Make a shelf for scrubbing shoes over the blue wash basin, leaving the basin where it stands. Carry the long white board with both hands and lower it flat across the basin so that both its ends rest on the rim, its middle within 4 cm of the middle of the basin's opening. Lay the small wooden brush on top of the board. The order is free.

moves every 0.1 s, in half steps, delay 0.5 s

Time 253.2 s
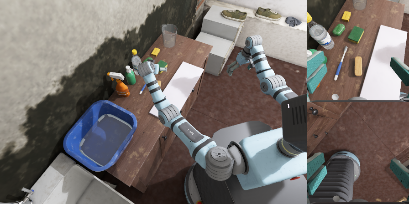C559 R613727436500600500597500525120e628686380 L484702428513573567598500481120e502686343

R500542500e500542500 L500542500e500542500
R500540500e500540500 L500540500e500540500
R500540500e500540500 L500540500e500540500
R500540500e500540500 L500540500e500540500
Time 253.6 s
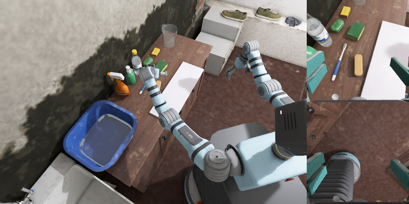C559 R613737436500600500597500525120e628698380 L484712428513573567598500481120e502698343

R500544500e500544500 L499542498e500544500
R500544500e500544500 L500544500e500544500
R500542500e500542500 L500542500e500542500
R500542500e500544500 L502542499e500542500
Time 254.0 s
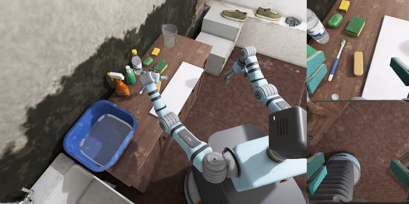C559 R613745436500600500597500525120e628705380 L484720428513573567598500481120e502705343

R502540499e500544500 L502540499e500542500
R502536499e500540500 L500536500e500538500
R500532500e500536500 L500532500e498534501
R499524498e498528501 L500524500e499528503
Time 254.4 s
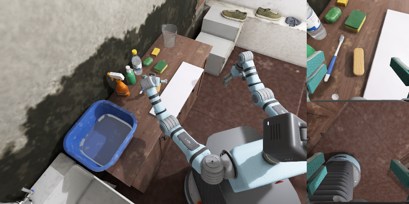C559 R613756436500600500597500525120e628716380 L484731428513573567598500481120e502716343

R499516498e500520500 L500516500e500518500
R500508500e500508500 L501508497
L501504497
hold
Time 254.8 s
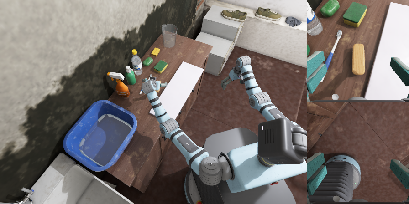C559 R614764436500600500597500525120e628725380 L484739428513573567598500481120e502725343

hold
hold
L503516507498500501460
L506530513495502502460
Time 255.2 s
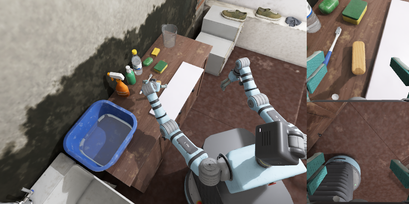C559 R613766436500600500597500525120e627727380 L484741428513573567598500481120e502728343

L506540517493500503460
L505548520490500502460
L504542518493500503478
L503532512
L501522508
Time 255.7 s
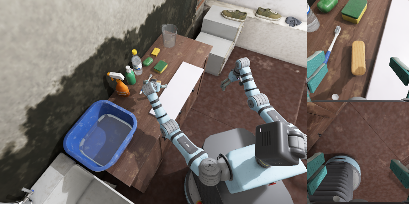C559 R613766436500600500597500525120e627727380 L484744430513575565598500480106e503727344

L501514506
hold
L500502500
hold
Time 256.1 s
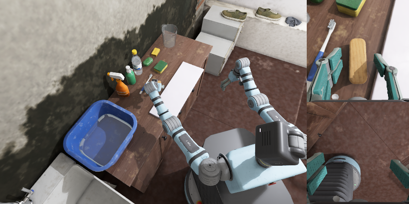C559 R613766436500600500597500525120e627727380 L485754434512578561598500480065e506724347

L500500500500500500461
hold
hold
hold
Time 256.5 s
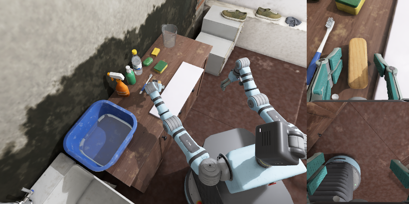C559 R613766436500600500597500525120e627727380 L485755434512578562598501480065e506724347

hold
hold
hold
hold
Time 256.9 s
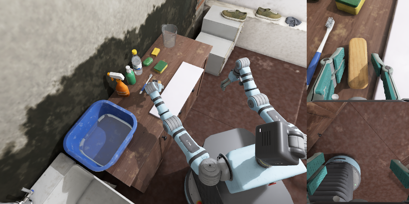C559 R613766436500600500597500525120e627727380 L485755434512578562598501480037e506724347

L504480494
L510462484500498500500
L521456464499494498500
L535460442499492498500
L544474427499488498500
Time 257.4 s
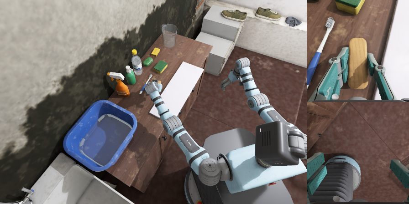C559 R613766436500600500597500525120e627727380 L485755434512578562598501480035e506724347

L550488420498486496500
L550502422497486497500
L546514427494488496500
L538522439496490495500
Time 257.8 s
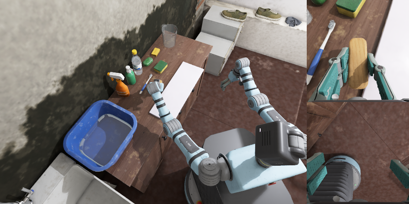C559 R613766436500600500597500525120e628727380 L490746427508577563599502486035e506734344

L531526453497494497500
L521526469
L510524484497500499500
L505518491
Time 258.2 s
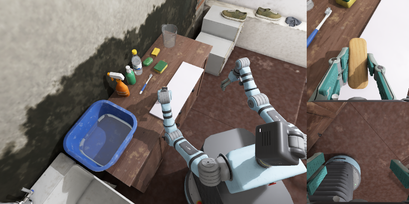C559 R613766436500600500597500525120e628727380 L500746410500577564600502498035e509749337

L501510497499500498537
hold
L500502500
hold
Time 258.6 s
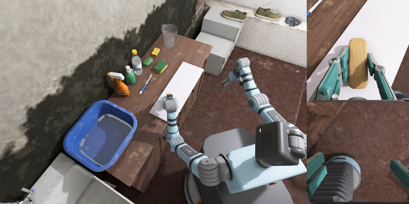C559 R613766436500600500597500525120e628727380 L505751402499577563600501501035e510756332

hold
hold
hold
hold
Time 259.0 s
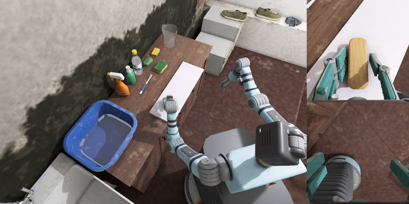C559 R613766436500600500597500525120e627727380 L505752402500578563600500501065e510756331

L500476489507498501500
R498500501501500502500 L504452480517500503500
R489500509502506510500 L525448487528506509500
R478502519505512522500 L549458496538512516488
R469502527509518533500 L567474507545518521500
R464502532511522543460 L576492512550522523500
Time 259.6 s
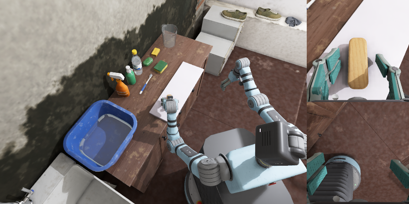C559 R613766436500600500597500525120e627727380 L505752402499577563600500501072e510756330

R461498531513524547460 L574514508550524523500
R459494530516524550460 L567530498549524526500
R457492526517526552460 L551542481547518531500
R460494523516526550469 L530546464543510537500
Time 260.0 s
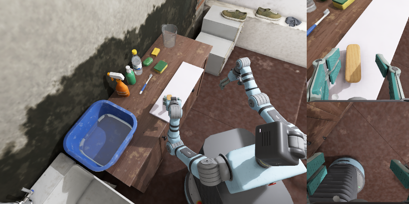C559 R610766438489599503598510519120e630727381 L512742399497560580599510497069e515763326

R459496521517526552500 L508546450536502545500
R461496520517528552500 L491544442528494551500
R461494520516528550500 L485536443518490553500
R461494520516526550500 L482528445510488557500
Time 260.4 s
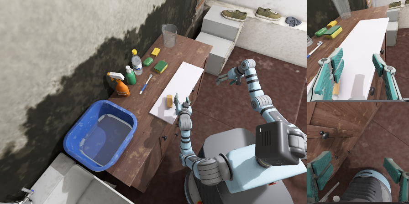C559 R601766445458589517591542504081e636736379 L527746400503528596594532487060e534779305

R461494520519526551500 L482522447504486557500
R463494519519528551500 L485518448500484559500
R465492520518530549500 L486510449496482559500
R469490519518530549500 L488508449492482556500
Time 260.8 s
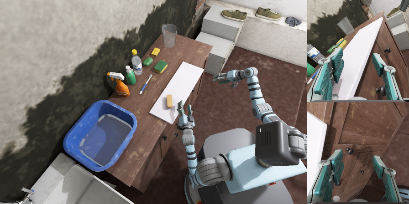C559 R592765450434566537569572494061e640750372 L528755389498505600576565499060e541782278

R474492514515528544500 L488506450491482548500
R477494513512526536500 L488504455490482542500
R482496508509520529500 L490502463492482530500
R485498505505516522500 L490502469492484521500
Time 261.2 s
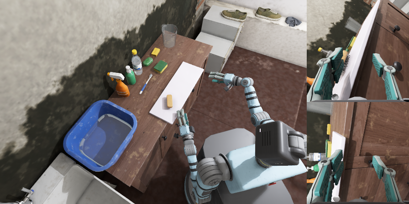C559 R583763455426534557537593493061e637760364 L524760378487499599540591506060e545779263

L494500483
R497500499
hold
R500500500501500502500
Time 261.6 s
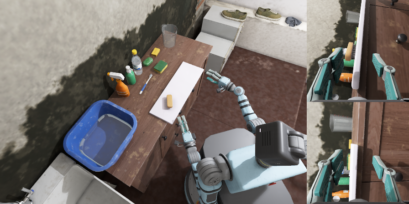C559 R577761458432506573507600498061e631764358 L522761367475499597506600502060e553774254

R500500500
L502500499501500502500
hold
hold
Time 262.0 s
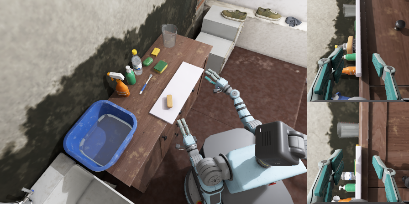C559 R576761458436500576501600500061e630764357 L521761364470500595500600500060e556773253

R490500511 L486502508
R480500524499502498482 L473502519499498498482
R472502535 L461502526
R467502539 L458502528
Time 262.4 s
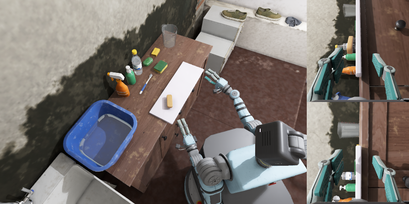C559 R576761458436500576500600500061e630764357 L521761364470500595499600500060e556773253

R472502535498502501500 L461500524
R479502527 L469498519
R487502519 L479498512500496500500
R491502513 L488500508
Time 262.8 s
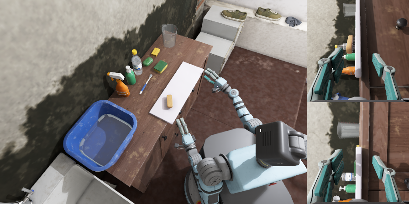C559 R573761462436500577500600500051e627759361 L517761367470500595500600500060e546776256

hold
hold
R500500500 L499498498
R500500500499500498460 L499498498500500500460
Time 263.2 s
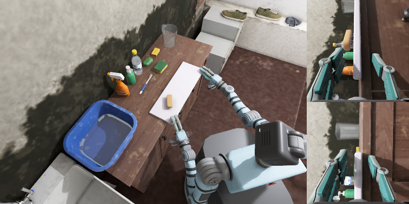C559 R568761468437500577499600500043e624751367 L510761372470500595500600500053e535777259

R500500500500500500460 L500500500500500500460
R500500500500500500460 L500500500500500500460
L500500500
hold
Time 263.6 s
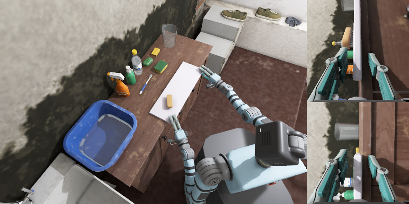C559 R567761470437500577500600500043e623747370 L509761373468500595500600500042e534777260

hold
hold
hold
R500498500 L500498500
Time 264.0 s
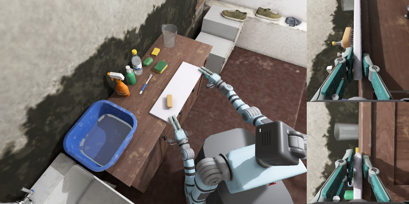C559 R567761470437500577500600500015e623747370 L509761372468500595500600500014e534777260

R500490500e500492500 L500492500e500492500
R500480500e500480500 L500480500e500480500
R502466499e499470498 L500468500501500502500e502470499
R503454497e501466497 L501458497e502462499
R503446497e500466496 L503450497e500458500
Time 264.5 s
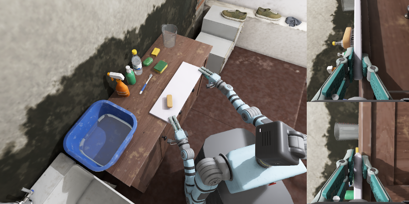C559 R567761470437501577500600499015e623747370 L509761372468500595500600500015e534777260

R503440497e501468493 L501442497e496458502
R503448497e500468496 L501450497e497460499
R501454497e500466496 L501456497e501460497
R501456497e499464498 L501458497e502460499
